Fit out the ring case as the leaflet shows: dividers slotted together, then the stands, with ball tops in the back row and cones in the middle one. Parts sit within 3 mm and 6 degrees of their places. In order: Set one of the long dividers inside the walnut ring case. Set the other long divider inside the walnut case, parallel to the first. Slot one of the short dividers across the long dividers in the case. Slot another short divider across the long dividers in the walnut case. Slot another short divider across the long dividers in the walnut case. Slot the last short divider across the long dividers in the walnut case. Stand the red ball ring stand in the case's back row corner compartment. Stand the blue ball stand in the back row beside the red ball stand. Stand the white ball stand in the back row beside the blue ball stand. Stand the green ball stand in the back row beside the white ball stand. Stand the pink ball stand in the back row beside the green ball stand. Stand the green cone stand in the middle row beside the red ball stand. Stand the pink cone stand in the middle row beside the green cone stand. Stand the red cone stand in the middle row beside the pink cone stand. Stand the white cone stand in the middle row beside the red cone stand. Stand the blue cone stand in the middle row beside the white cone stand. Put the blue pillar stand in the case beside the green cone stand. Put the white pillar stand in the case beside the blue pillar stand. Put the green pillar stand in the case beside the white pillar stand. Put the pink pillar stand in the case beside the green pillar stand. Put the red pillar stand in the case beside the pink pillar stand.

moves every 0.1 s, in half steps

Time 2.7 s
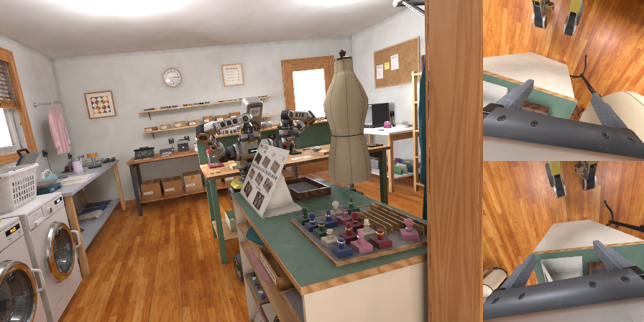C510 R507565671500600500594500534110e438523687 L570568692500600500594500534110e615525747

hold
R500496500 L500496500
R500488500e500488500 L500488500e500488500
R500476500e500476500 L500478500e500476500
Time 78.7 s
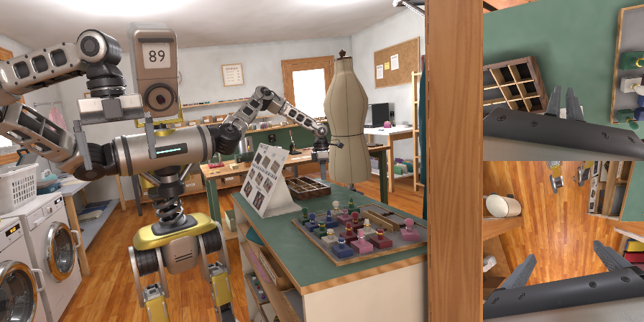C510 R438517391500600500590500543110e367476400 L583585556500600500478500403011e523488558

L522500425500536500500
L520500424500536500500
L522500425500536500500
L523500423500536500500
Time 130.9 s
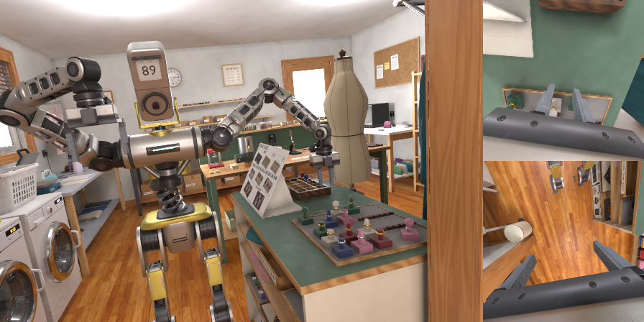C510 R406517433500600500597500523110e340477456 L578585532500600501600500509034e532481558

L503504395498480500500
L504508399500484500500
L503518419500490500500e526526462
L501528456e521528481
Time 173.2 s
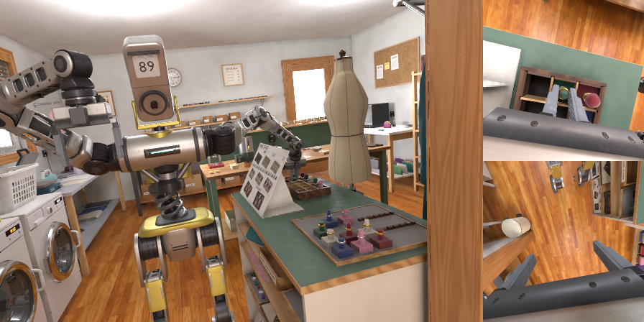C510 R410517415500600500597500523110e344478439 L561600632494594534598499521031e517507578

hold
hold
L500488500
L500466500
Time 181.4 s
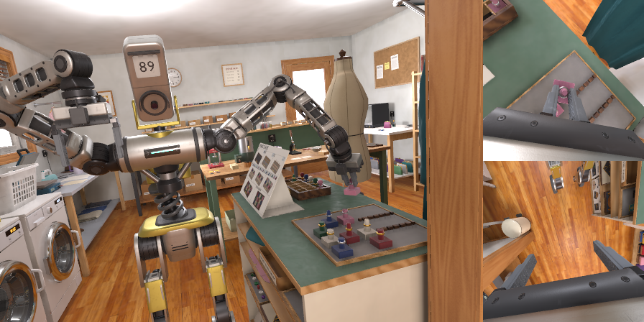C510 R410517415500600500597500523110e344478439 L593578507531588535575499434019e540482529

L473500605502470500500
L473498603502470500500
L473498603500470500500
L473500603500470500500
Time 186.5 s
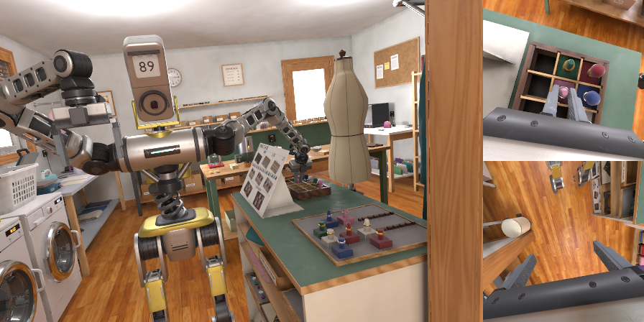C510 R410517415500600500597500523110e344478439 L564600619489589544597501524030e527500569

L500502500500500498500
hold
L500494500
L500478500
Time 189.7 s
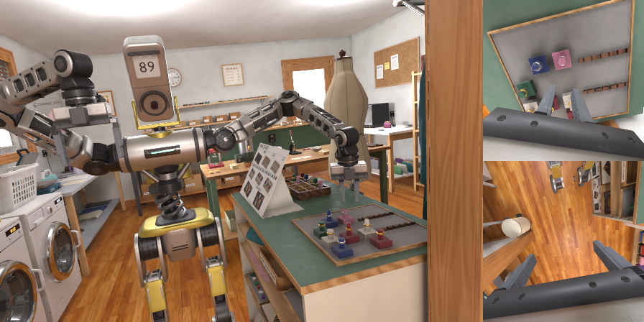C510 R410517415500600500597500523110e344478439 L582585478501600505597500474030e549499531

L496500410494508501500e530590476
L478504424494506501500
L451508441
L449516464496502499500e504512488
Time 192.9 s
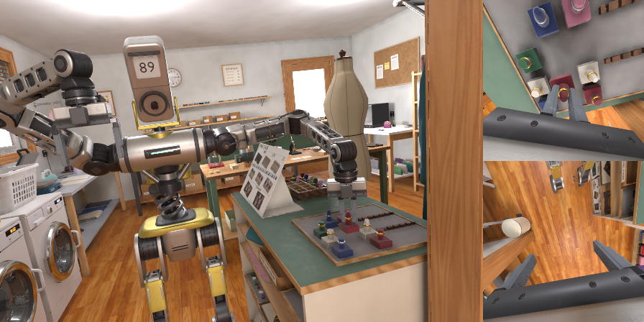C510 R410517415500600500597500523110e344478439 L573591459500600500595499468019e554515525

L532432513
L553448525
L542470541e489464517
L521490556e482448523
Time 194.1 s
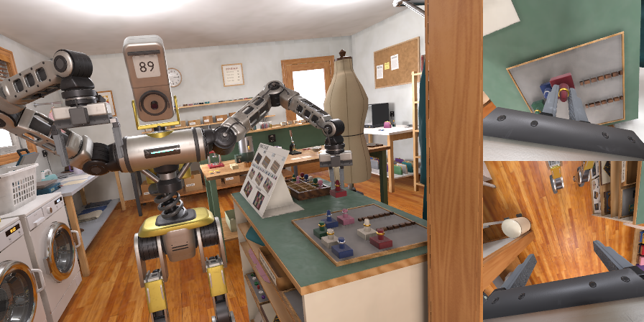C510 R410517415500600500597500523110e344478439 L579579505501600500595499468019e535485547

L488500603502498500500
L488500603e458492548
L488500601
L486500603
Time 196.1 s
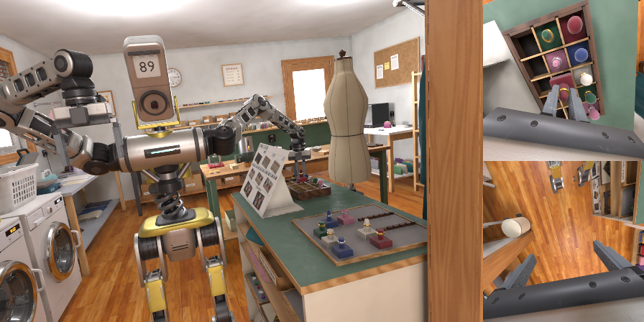C510 R410517415500600500597500523110e344478439 L567591607500600500596500471019e517495574

hold
hold
L500500498
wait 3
L500504498
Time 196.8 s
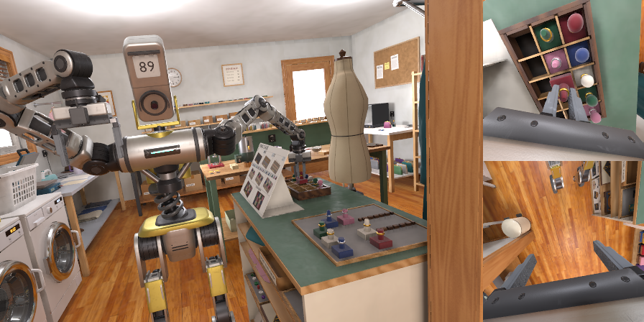C510 R410517415500600500597500523110e344478439 L567592607500600500596500471019e517496574

L501508496498498498500
L500510498
L500510500
L500510500
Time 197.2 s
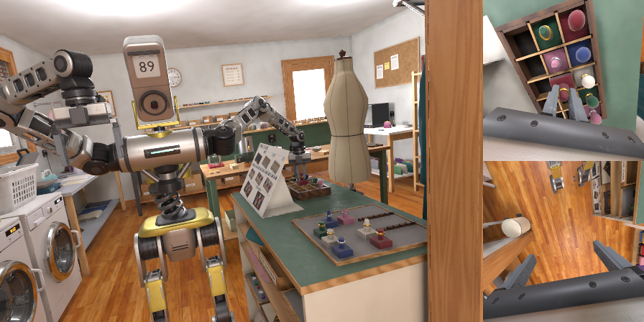C510 R410517415500600500597500523110e344478439 L567594607501600499596499472019e517497575

L500510500
L500510500
L500512500
L500512500
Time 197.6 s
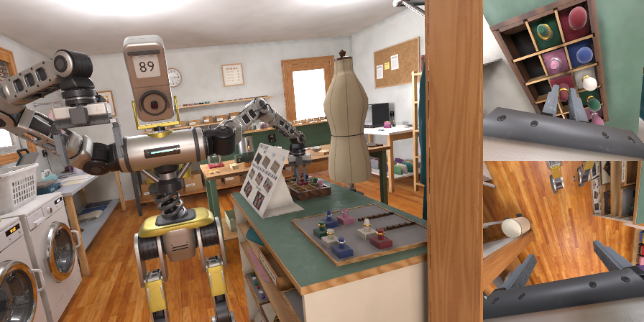C510 R410517415500600500597500523110e344478439 L567596607501600500596499472019e518499575

L500510500
L500510500
L500510500
L500510500
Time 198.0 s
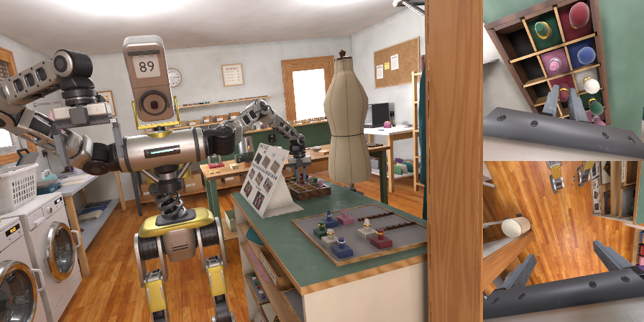C510 R410517415500600500597500523110e344478439 L567599607501600500596499472019e518500575

L500510500
L500508500
L500506500
L500504500
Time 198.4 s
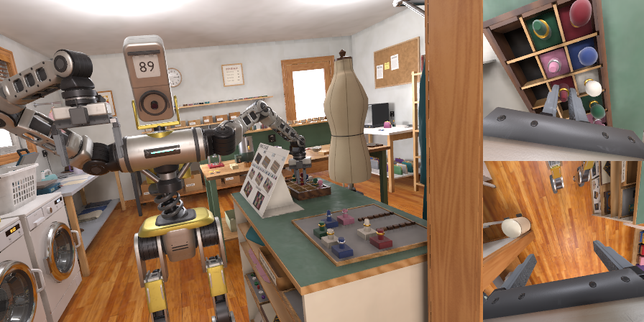C510 R410517415500600500597500523110e344478439 L567600607501600500596499472019e519501576

hold
hold
L500502500500500500511
hold
hold
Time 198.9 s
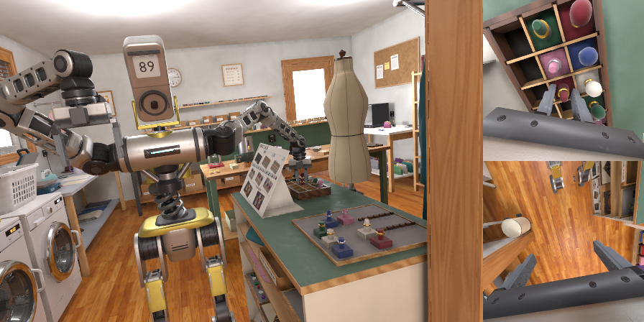C510 R410517415500600500597500523110e344478439 L567601607501600500596499472030e519502575

hold
L500490498
L500470500
L501450492
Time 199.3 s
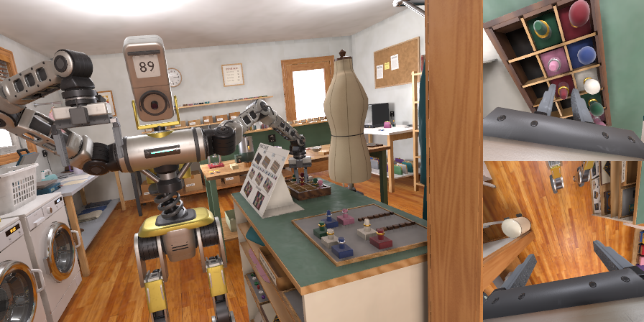C510 R410517415500600500597500523110e344478439 L567598607501600500596499472030e518499575

L504434472
L509436445500498500500
L511460419500494500500
L513484403498492502500
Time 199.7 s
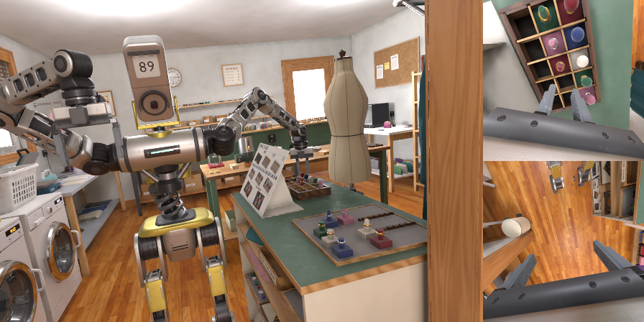C510 R410517415500600500597500523110e344478439 L569585595501600500596499474030e518486568

L516496397498490502500
L517500395500490500500
L515500395500490500500e522472453
L514500397498488500500
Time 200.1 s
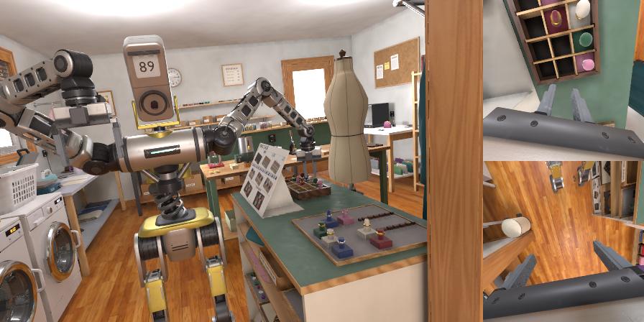C510 R410517415500600500597500523110e344478439 L572585572501600500598499481030e523478557

L516500397498488500500
L516500397500488500500
L517500395500488502500
L515502395498490502500
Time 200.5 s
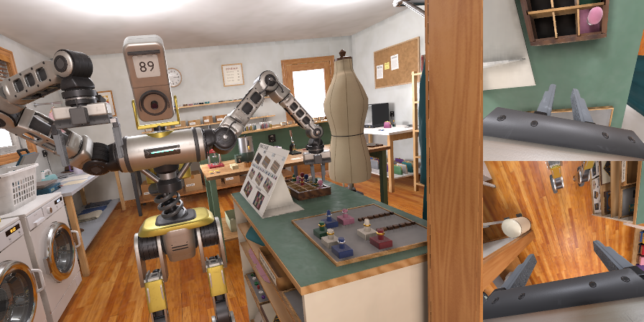C510 R410517415500600500597500523110e344478439 L575585549500600501600500491030e529474543

L514500397498490500500
L516500397498488500500
L516500397500488500500e519500444
L515500395500488500500
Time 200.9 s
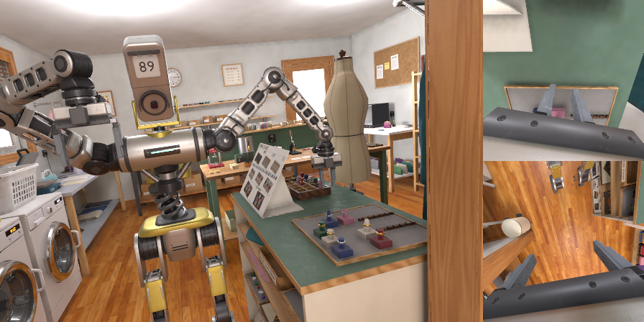C510 R410517415500600500597500523110e344478439 L579585526500600501600500500030e534474530

L514500397498488500500
L516500397498490500500
L516500397500490500500
L515500395500488500500
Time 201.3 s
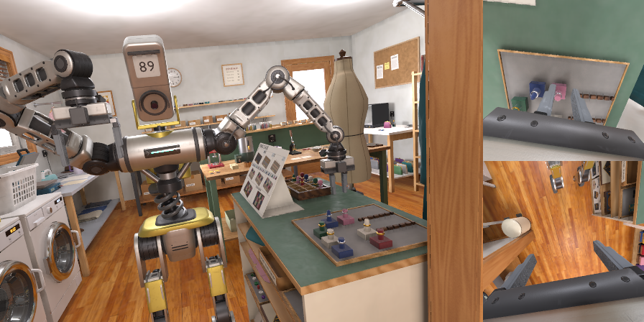C510 R410517415500600500597500523110e344478439 L582585503500600501600500508030e537475515

L515498395498488500500
L516498397498490500500
L516500397498490500500
L514504399500492500500
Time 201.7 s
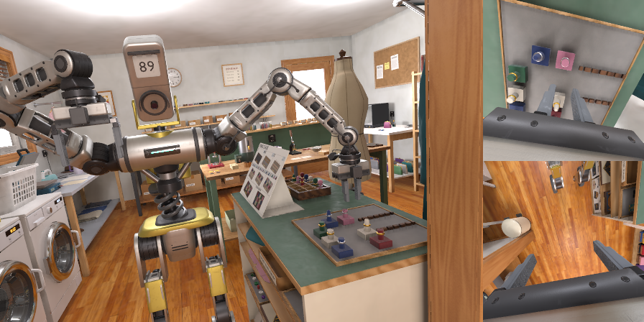C510 R410517415500600500597500523110e344478439 L585585479500600500599500517030e538479501

L514508401500494500500
L511516419
L507528455
L505528483498500500500
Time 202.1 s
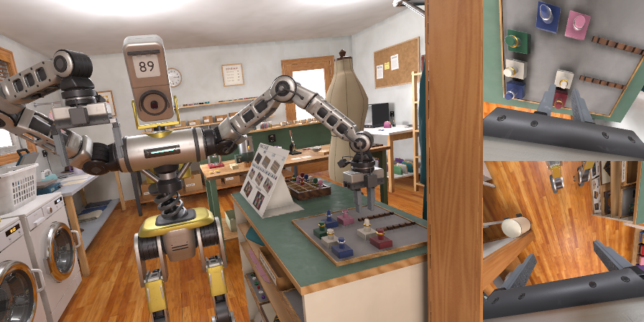C510 R410517415500600500597500523110e344478439 L587589463500600501598500520030e540487489

hold
L500502500
hold
L500500500
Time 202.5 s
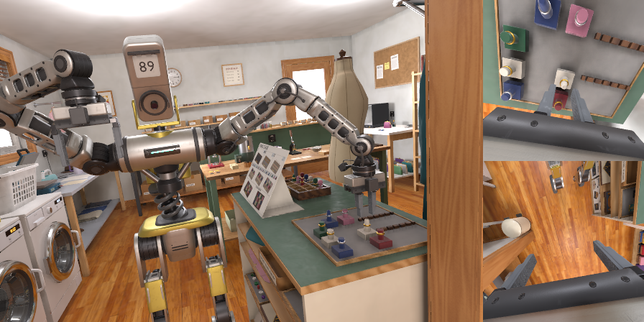C510 R410517415500600500597500523110e344478439 L588591462500600500598500520030e540488489

hold
hold
L502514502
L502528502
L502538502
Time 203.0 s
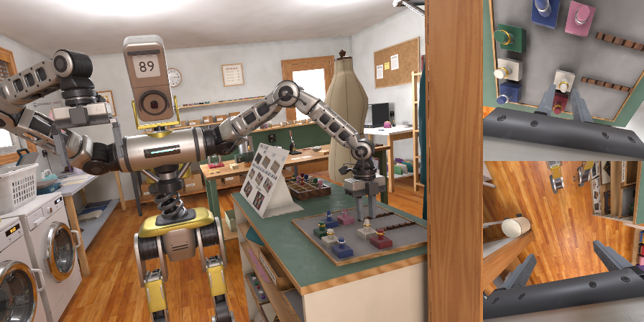C510 R410517415500600500597500523110e344478439 L588595462500600500598500520030e541490489

L502542500
L500536500
L500522500
L500510500
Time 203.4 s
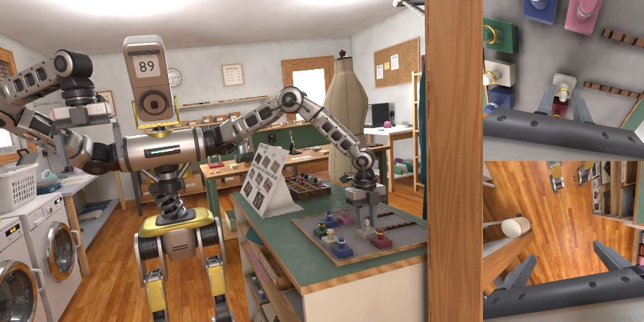C510 R410517415500600500597500523110e344478439 L588601462500600500598500520030e543495487

hold
hold
L500500500500500500470
hold
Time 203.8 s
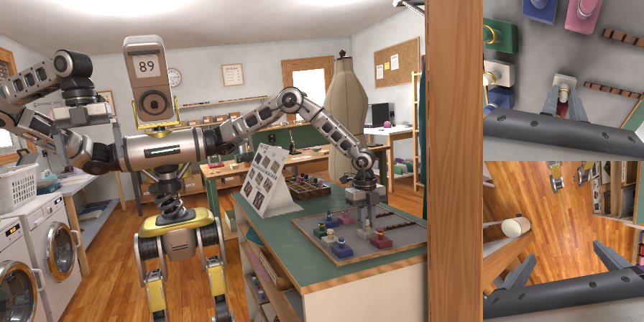C510 R410517415500600500597500523110e344478439 L588602462500600500598500520019e543496487

hold
hold
L500496500
L500478500
L500456502
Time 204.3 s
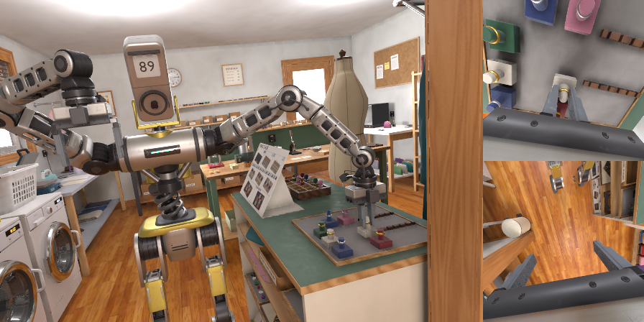C510 R410517415500600500597500523110e344478439 L588598462500600500598500520019e543494488

L497430506
L497416516e481444531
L495422544e485444558
L490444573e487448571
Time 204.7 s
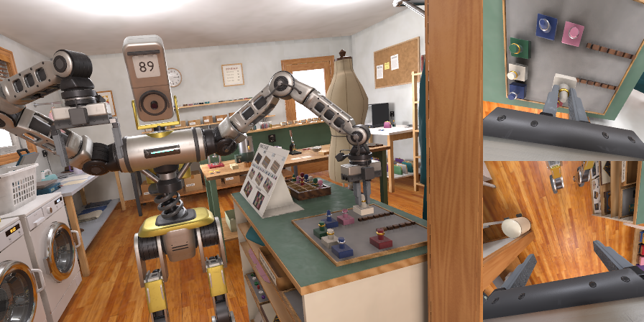C510 R410518415500600500597500523110e344478439 L587582469501600500598499520019e539482496

L485470591
L486488599
L486498603
L486500603502498500500
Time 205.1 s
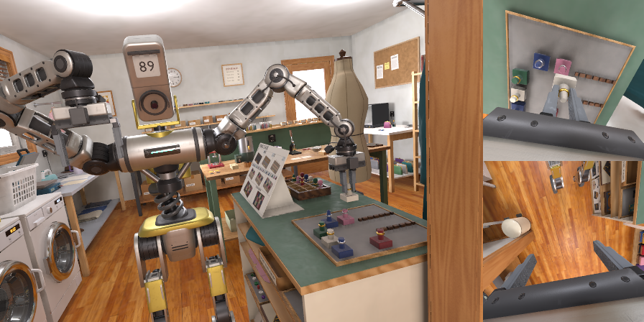C510 R410517415500600500597500523110e344477439 L584579491500600500598500520019e536475510

L486500603
L486500601
L486500601
L486498601500498500500
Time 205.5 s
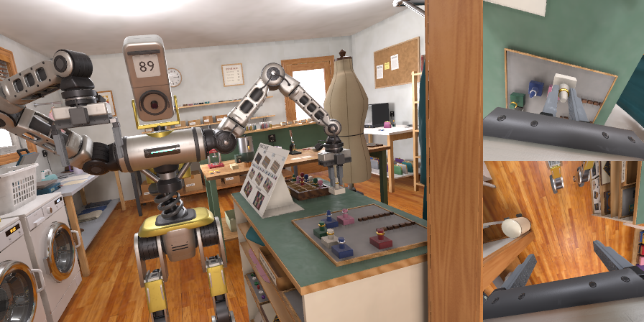C510 R410517415500600500597500523110e344477439 L581579514500600500598500521019e533471523

L486498603
L486500603
L486502601
L486500601
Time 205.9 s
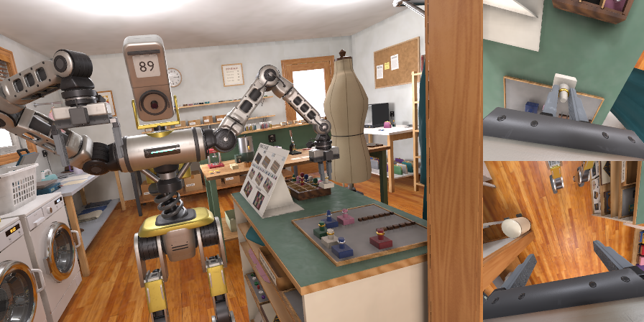C510 R410517415500600500597500523110e344477439 L578579537500600499598500521019e529471535

L488498603502498500500
L486498603
L486500601
L486500601
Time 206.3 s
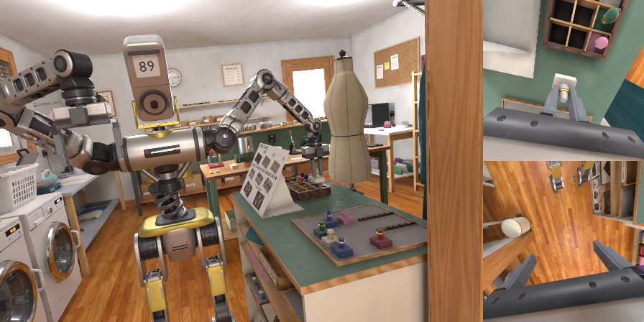C510 R410517415500600500597500523110e344477439 L575579560500600500597500522019e525473546

L486500603
L486500603
L486504601e482528552
L487512597
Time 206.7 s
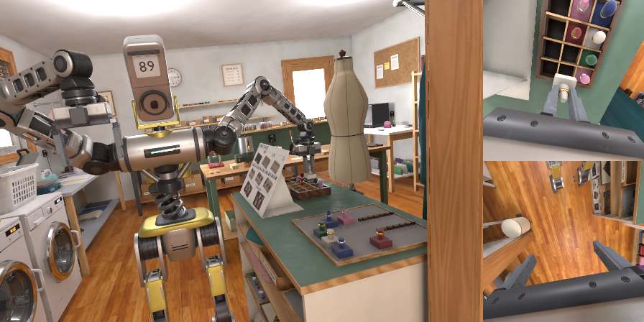C510 R410517415500600500597500523110e344478439 L572580582500600500597500522019e522478558

L486534585500498500500
L489552567
L496552538
L500542512
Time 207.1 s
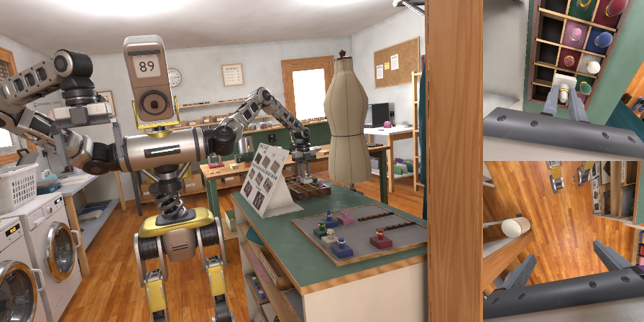C510 R410517415500600500597500523110e344478439 L570590595500600499597500523019e522488566

L500524500
L500506500
L500500500
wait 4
L500500498
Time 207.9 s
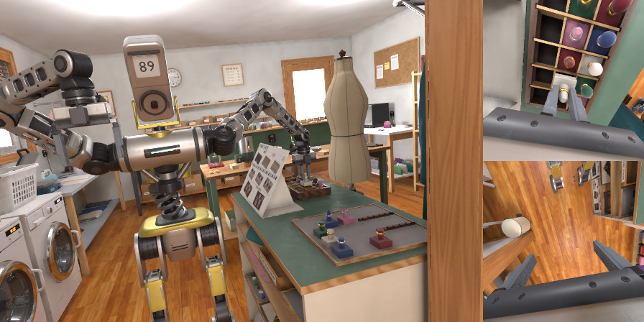C510 R410517415500600500597500523110e344478439 L570592595500600500597500523019e523490566

hold
hold
hold
L500502500500500498500
L500506500501498496500
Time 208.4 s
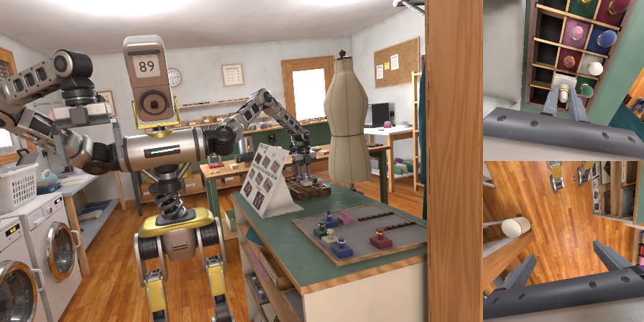C510 R410517415500600500597500523110e344478439 L570592594500600500597500523019e523490566

L500510502498496498500
L500510502
L500510500500500500500
L500510500
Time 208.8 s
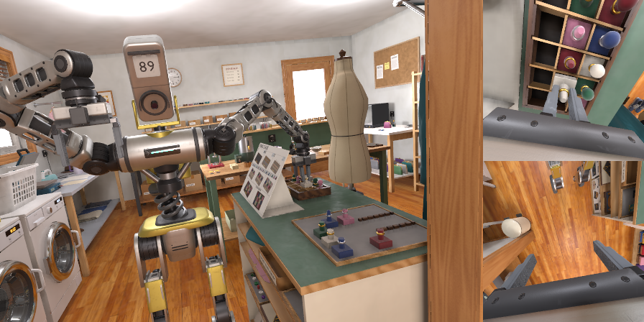C510 R410517415500600500597500523110e344478439 L570594595502600499597499524019e523491567

L500510500
L500510500
L500512498
L500512498
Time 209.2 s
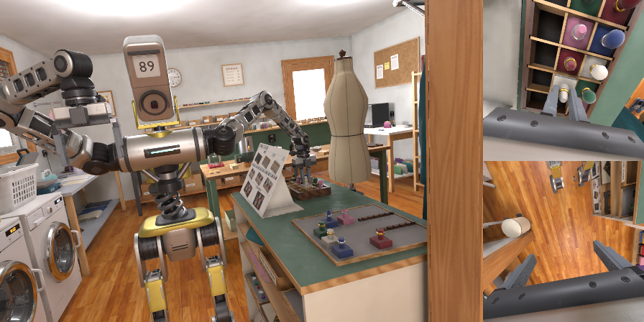C510 R410517415500600500597500523110e344478439 L570597595501600500597499524019e524493567

L500510500
L502510500
L502510498
L500510498
